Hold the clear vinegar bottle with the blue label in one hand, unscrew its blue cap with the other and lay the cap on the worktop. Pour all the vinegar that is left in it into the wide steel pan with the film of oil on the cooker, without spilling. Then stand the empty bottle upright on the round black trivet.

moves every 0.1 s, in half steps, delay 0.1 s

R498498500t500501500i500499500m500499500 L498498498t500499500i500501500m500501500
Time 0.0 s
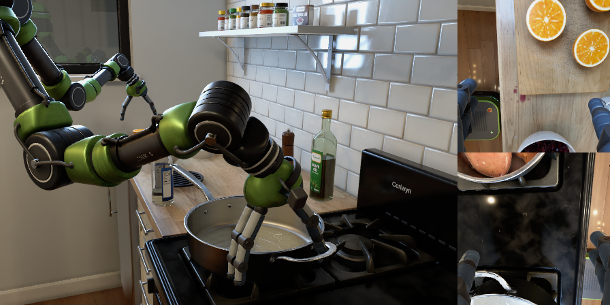C515 R522574392512599495409509459126t500425646i512574647m488574647e428546429 L404574708503600506595495530126t500575645i512426647m488426647e359543620

R496496508502500498500t500509500i500491500m500491500 L500500490502502500500t500491500i500509500m500509500
R495494522504498496500t500512500i500488500m500488500 L505500474504506500500t500488500i500512500m500512500
R490488548506496492500t500511500i500489500m500489500 L514504449508514498500t500489500i500511500m500511500
R483482575509492488500t500510499i500490499m500490499 L525504421514522499500t500496501i500503501m500503501
R474478599513490487500t500511500i500489500m500489500 L533506397516528499500t500484502i500512502m500512502
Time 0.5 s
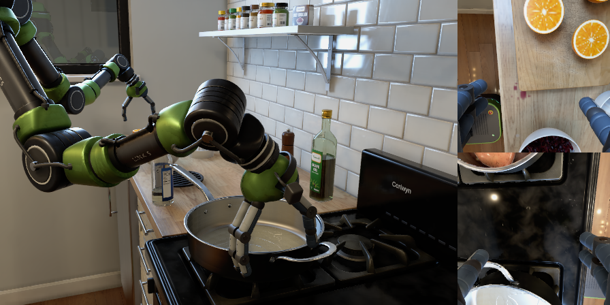C515 R521572397515599498410513458106t500438646i512561647m488561647e427547431 L406575702504599510597494525107t500563646i512438647m488438647e359545616

R467474613513488487500t500511500i500489500m500489500 L539506384518530501500t500496500i500503500m500503500
R461472616513486487500t500512500i500488500m500488500 L541508378518530501500t500487501i500511501m500511501
R457470616513482489500t500511500i500489500m500489500 L541510376520530501500t500505499i500496499m500496499
R451472616512480493500t500511500i500489500m500489500 L541510378520532499500t500507499i500495499m500495499
R449472614510480494500t500512500i500488500m500488500 L541510378520532499500t500509498
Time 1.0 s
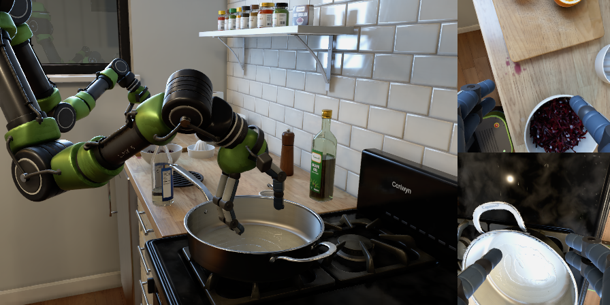C515 R513566425525596510418526449068t500457646i512542647m488542647e415556442 L416577674508597525600492499097t500557647i512443648m488443648e356559591

R447472614510478494500t500504500i500497500m500497500 L539512376520534499500i500497499m500497499
R445472614508476494500t500514497i500489498m500489498 L535514375520534497500
R445472614508476496500t500503499i500498499m500498499 L531514377520536495500
R443472612508474496500t500513497i500489498m500489498 L529514377520536495500
R443472612506472496500t500497501i500501501m500501501 L525514379520538493500
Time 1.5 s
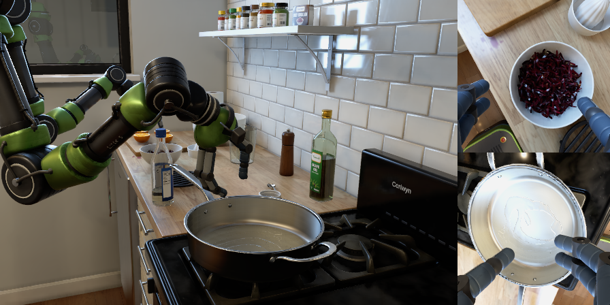C515 R501560450526595519429532437045t500469644i512532646m488532646e406561450 L425579647518591537596493471104t500561645i512440647m488440647e348564571

R443474612506470496500 L521516381520538491500
R445474614506470496500 L517516387519538489500
R447472614508468496500 L513514390519538489500
R449472614508466496500 L511512394519538489500
R451472614508466496500 L506512398519538487500
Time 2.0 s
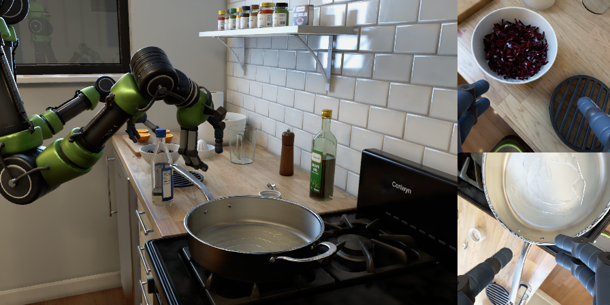C515 R490554476523593529447537424050t500466645i512533647m488533647e400562456 L429583623535583543583493444105t500561645i512440647m488440647e333564555

R453474616508464496500 L504512400517538485500
R455472616510464496500 L500512404517538483500
R455472616510464496500 L498510406517538483500
R457470616512464497500 L496510408515538481500
R457472616512464497500 L494510410515538481500
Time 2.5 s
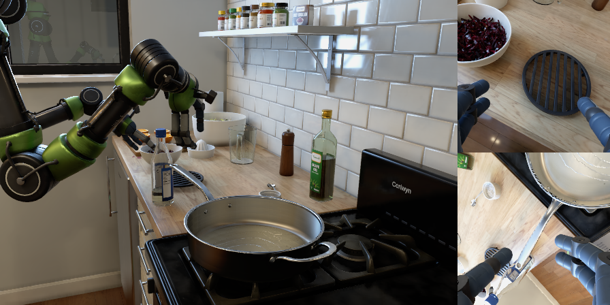C515 R480548502516590541470544415050t500466645i512533647m488533647e401562460 L431585601557572540562494422105t500561645i512440647m488440647e316560546

R457472616514464497500 L494510412515538479500
R457470616514466499500 L494510414515536477500
R457468616516466499500 L492510416513534477500
R457470606514470499500 L491512420513534475500
R460474594514474501500 L493512422513534473500
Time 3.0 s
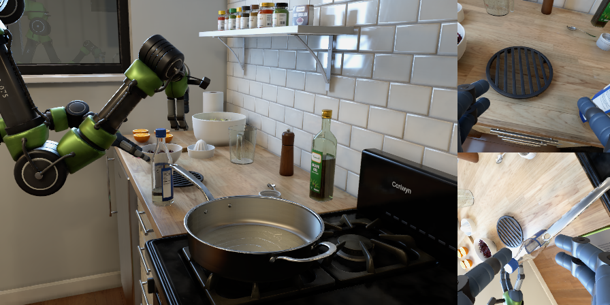C515 R471542527506585552493552415050t500466645i512533647m488533647e404561466 L430587582577556529538495408105t500561645i512440647m488440647e303555543

R469478575512480501500 L495514426511534470500
R476482553510484500500 L497514426511532470500
R485488529 L499516430511530468500
R491492514 L503516432509530466500
L505516440509526468500
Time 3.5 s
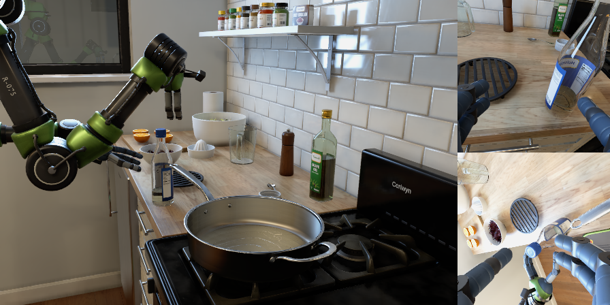C515 R466539539500582557502557418050t500466645i512533647m488533647e406560469 L430590566593535513514497401105t500561645i512440647m488440647e298553545

L506512450507522470500
L506508462505518476500
L503506474503514482500
L501504484503508488500
hold
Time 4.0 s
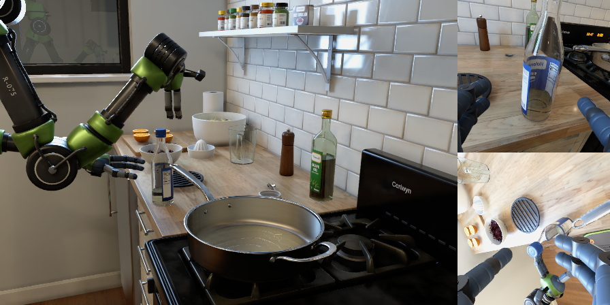C515 R466539539499582557501557418050t500466645i512533647m488533647e406560469 L432592557598518501501500400105t500561645i512440647m488440647e299554548

hold
hold
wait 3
R496498498
hold
hold
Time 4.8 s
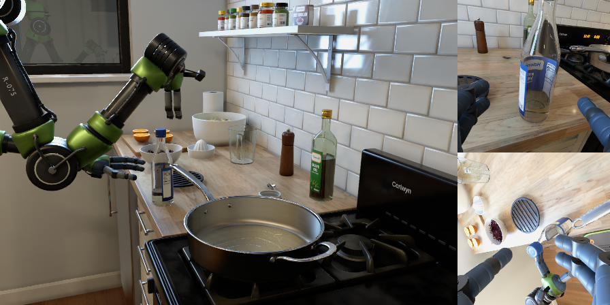C515 R466538539500582557501557418050t500466645i512533647m488533647e406560469 L432592557598517501501500400105t500561645i512440647m488440647e299554548

hold
L500500498t500499500
L510500496t500491500i500509500m500509500
L524500495t500488500i500511500m500511500
L550504492t500488500i500511500m500511500
L571508489t500497500i500502500m500502500
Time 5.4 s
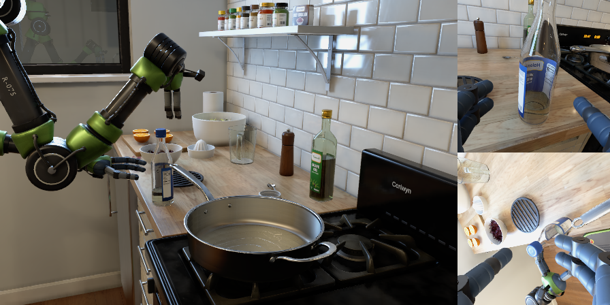C515 R466538539500582557501557418050t500466645i512533647m488533647e406560469 L435592557598517501501500400087t500552645i512448647m488448647e302556551

L578510491t500486500i500510500m500510500
L574508493t500499500i500501500m500501500
L556506496t500487499i500510500m500510500
L538504498t500503500i500500499m500500499
hold
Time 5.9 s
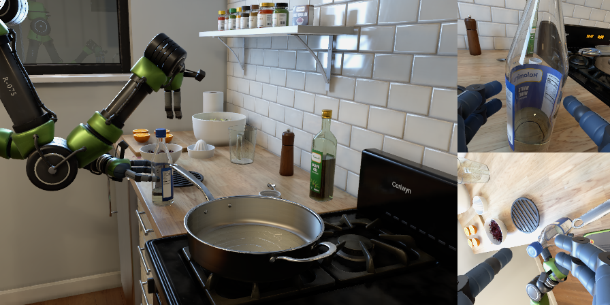C515 R466539539500582557501557418050t500466645i512533647m488533647e406560469 L450594555599517501501500400071t500543646i512455647m488455647e313560557

Lt500506500i500497500m500497500
hold
Lt500501500
hold
hold
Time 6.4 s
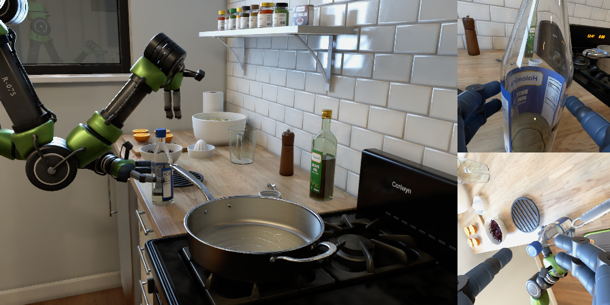C515 R466538539500582557501557418050t500466645i512533647m488533647e406560469 L452594555598517501501500400075t500546646i512455647m488455647e315561557

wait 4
Lt500495500i500505500m500505500
hold
Lt500495500i500505500m500505500
Lt500495500i500505500m500505500
Lt500495500i500505500m500505500
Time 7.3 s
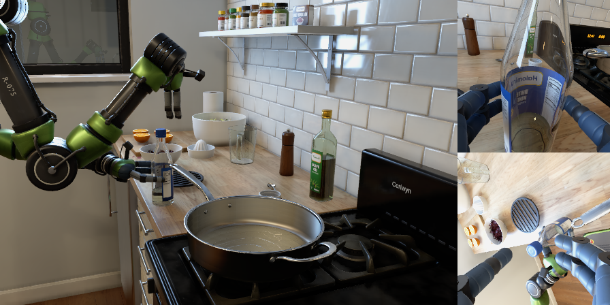C515 R466538539500582557501557418050t500466645i512533647m488533647e406560469 L452594555598517501501500400064t500541646i512460647m488460647e315561557

Lt500495500i500505500m500505500
Lt500499500i500501500m500501500
Lt500488498i500509499m500509499
Lt500476494i500518497m500519497
Lt500468489i500525494m500526494
Lt500469490
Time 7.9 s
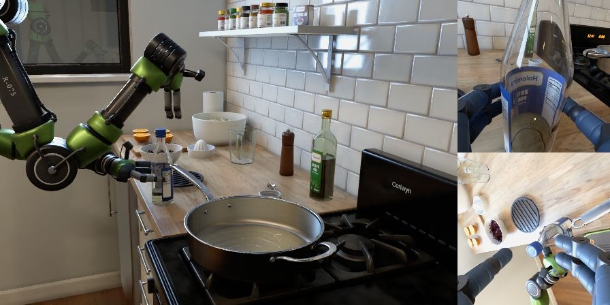C515 R466538539500582557501557418050t500466645i512533647m488533647e406560469 L452594555598517501501500400057t500536645i512463647m488462647e315561557

Lt500469490i500527493m500528493
hold
hold
R500500502 L500492500
R506502506500502500500 L504480504502500500500
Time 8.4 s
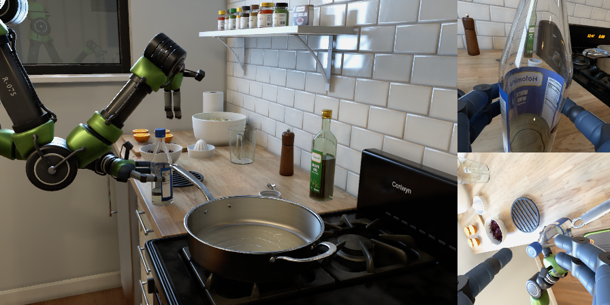C515 R466538539500582557501557418050t500466645i512533647m488533647e406560469 L452594555598517501501500400056t500535644i512463647m488462647e315561557

R513504513502506502500 L521468515506500498500
R525506519502512502500 L545458532512500495500
R537508528504518504500 L568458547518500493500
R550510536504522506500 L585464560524500491500
R558510543506524506500 L595474566526500491500
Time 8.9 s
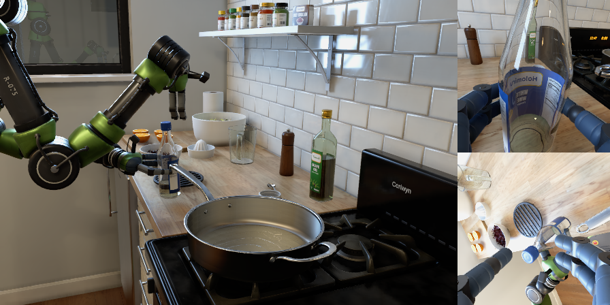C515 R471540543502581559494559419050t500466645i512533647m488533647e408560471 L461588561599515502501508400056t500535644i512463646m488462647e325563558

R564510547506526506500 L599482570528500489500
R564510547506526506500 L601488570528498491500
R564510547506526504500 L599492568528500491500
R566510547506526504500 L599494568528500491500
R566510547506526504500 L599498570528500489500
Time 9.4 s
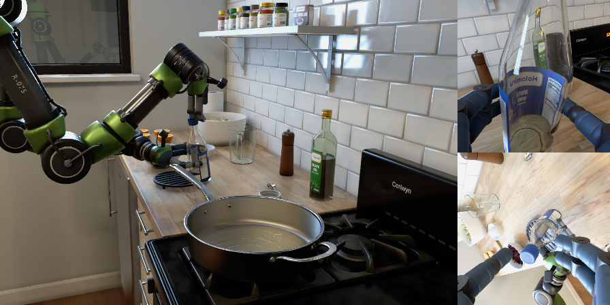C515 R486543553509579561476561424050t500466645i512533647m488533647e413557475 L483585577600507504502529404056t500535644i512463646m488462647e348564565

R566510549506524504500 L599500570526498489500
R564514549506524504500 L599502568526498491500
R562516549504522504500 L599502568528498491500
R562518549504522504500 L597504568528500491500
R556518546504518504500 L589506564526500493500
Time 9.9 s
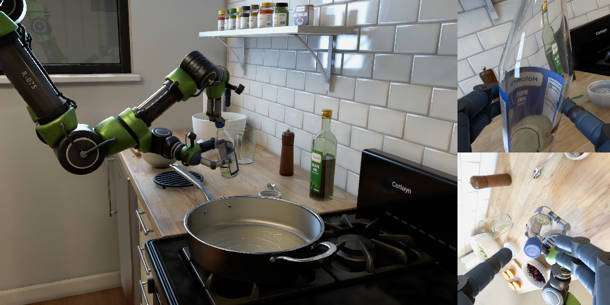C515 R502546564517578561460562432050t500466645i512533647m488533647e419553481 L506586592600497505506548412056t500535644i512463646m488462647e373558575

R548520544504516502500 L578508555522500493500
R538522538504512502500 L562506543518500495500
R527522531502510502500 L543506528512500497500
R517518523 L523502517508500498500
R507514516 L508500506
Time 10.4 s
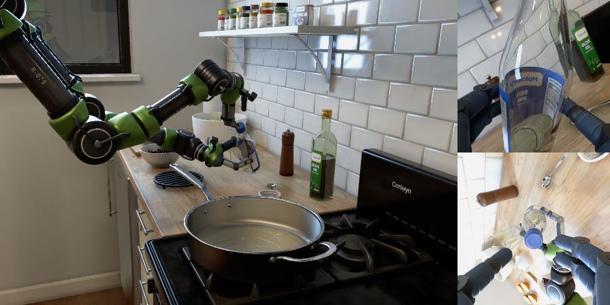C515 R512551574520577561452562438050t500466645i512533647m488533647e423550486 L521589603600492504508559420056t500536644i512463646m488462646e391547584

R502510508
hold
hold
hold
hold
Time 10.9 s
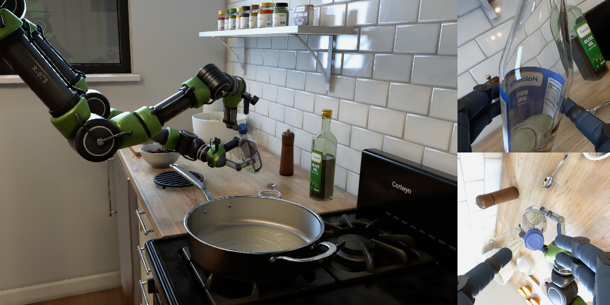C515 R513553576521577561451562438050t500466645i512533647m488533647e423549487 L522589604600492504508560421056t500536644i512463646m488462646e392546584

hold
L498494496
R496496496 L496492496
hold
hold
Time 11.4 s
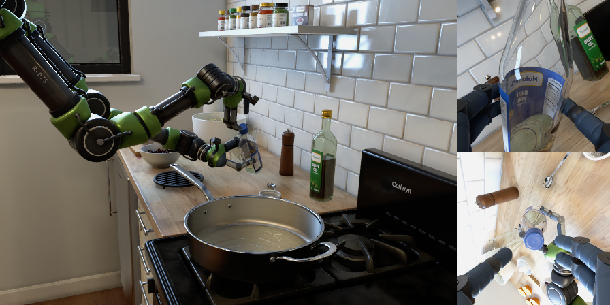C515 R513553576521577561451562438050t500466645i512533647m488533647e423549487 L522589604600492504508560421056t500536644i512463646m488462646e392546584

hold
hold
R498502502t500501500i500499500m500499500
R500506508500502498500t500508499i500494499m500494499
R499516516t500503500i500497500m500497500
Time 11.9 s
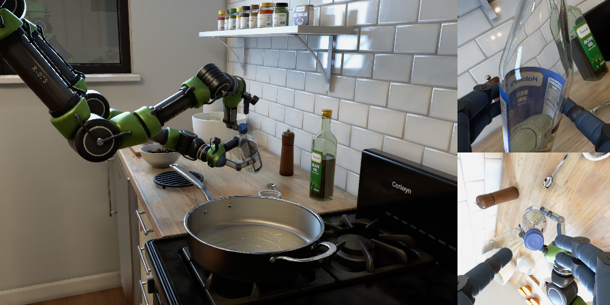C515 R513553576521577561451562438049t500466645i512533647m488533647e423549487 L522589603600492504508560421056t500536644i512463646m488462646e392547584

R501524522500502496500t500508499i500493499m500493499
R503530526t500516496i500487497m500487497
R505530526500502498500t500499500i500500501m500500501
R505524520498502498500i500504501m500504501
R501516514t500491502
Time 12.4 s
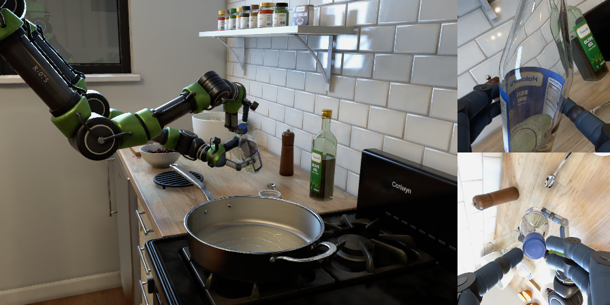C515 R514559581523577560452563439030t500476644i512524646m488524646e423548489 L522589603600492504508560421056t500536644i512463646m488462646e392547584

R500508506t500496501
hold
hold
hold
Rt500504500i500495500m500495500
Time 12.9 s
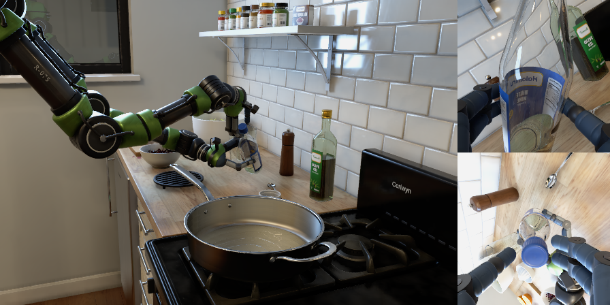C515 R514561583524577559452562439041t500470645i512529646m488529646e423548490 L522589603600492504508560421056t500536644i512463646m488462646e392547584

Lt500470491
Rt500504500i500495500m500495500
Rt500504500i500495500m500495500
Rt500504500i500495500m500495500
Rt500504500i500495500m500495500
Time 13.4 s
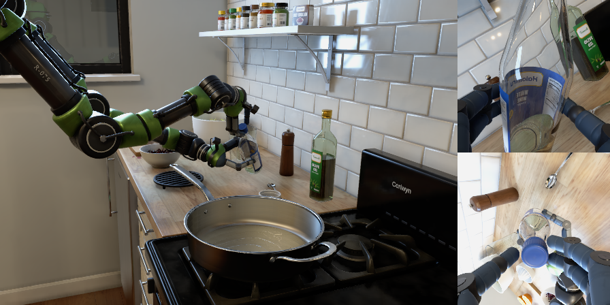C515 R514561583524577559452562439031t500475645i512523646m488523646e423548490 L522589603600492504508560421056t500536644i512463646m488462646e392547584

Rt500504500i500495500m500495500
Rt500499500i500499500m500499500
Rt500511496i500492497m500492497
Rt500522490i500484493m500484493
Rt500530485i500478490m500477490
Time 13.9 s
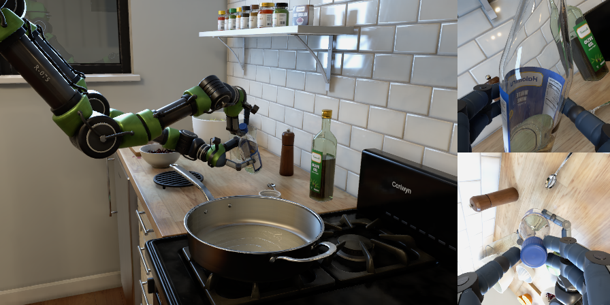C515 R514561583524577559452562439023t500478645i512519646m488519646e423548490 L522589603600492504508560421056t500536644i512463646m488462646e392547584

Rt500528487
R498496498498492494500i500478491
R498496498495480484500
R498496498489462470500
R496496498484444457500
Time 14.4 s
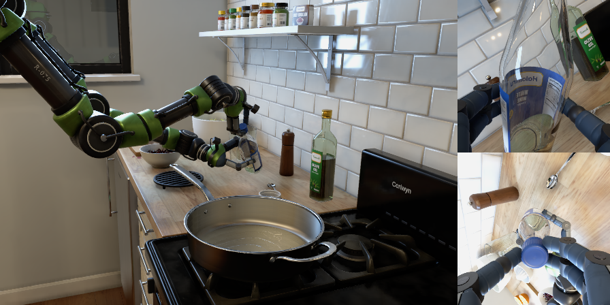C515 R514561583524577559457563436021t500480644i512518646m488518646e424548490 L522589603600492504508560421056t500536644i512463646m488462646e392547584

R496496498478426443500
R498496496473410431500
R498494498471400423500
R498494498469396421500
R498494498469394421500
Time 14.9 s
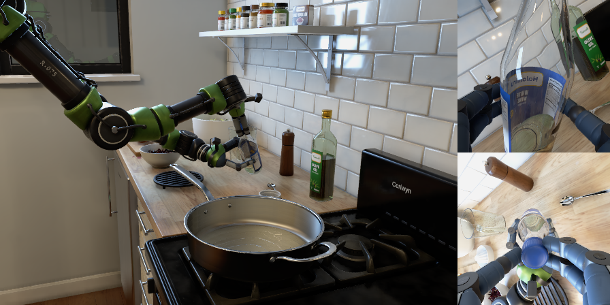C515 R514561583524577559534550420021t500480644i512518646m488518646e434540492 L522589603600492504508560421056t500536645i512464646m488463646e392547584

R496494498467394421500
R496494498467394421500
R496494498467396423500
R496494498467396423500
R494496498465396420500
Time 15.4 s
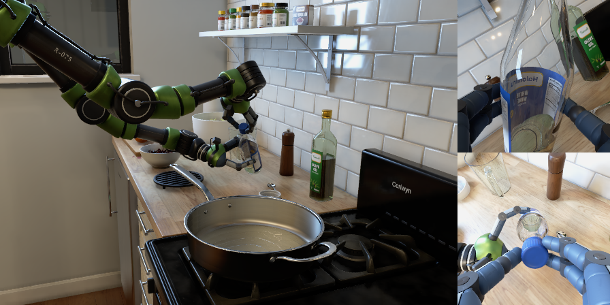C515 R515561583524577559595492471021t500480644i512518646m488518646e445525500 L522589603600492504508560420056t500536645i512464646m488463646e392547584

R494496498465396420500
R494496498465396420500 L496494498502500500500
R496494498467396421500
R496494498467396421500
R496494496468398419500
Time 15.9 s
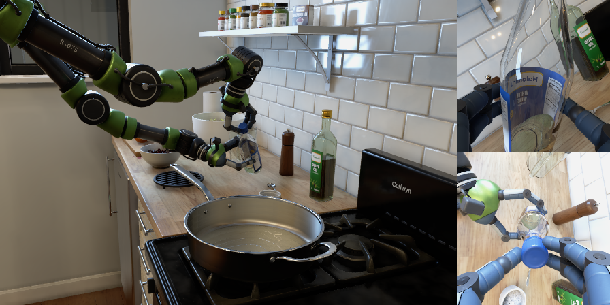C515 R514561583524577559565442549021t500480644i512518646m488518646e443521507 L522589604600492504508560420056t500536645i512464646m488463646e392547584

R496494496468398419500
R496494496468398419500
R496494496468396419500
R496494496468396417500
R496494496468396417500
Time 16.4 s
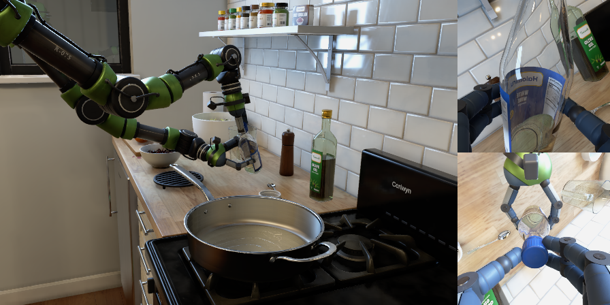C515 R514561582523577559473447580021t500480644i512518646m488518646e432532507 L522588604600492504508560420056t500536645i512464646m488463646e392547584

R496494496468398417500
R498492494470398417500
R498492494470398419500
R498492496471402423500
R498496496475414429500
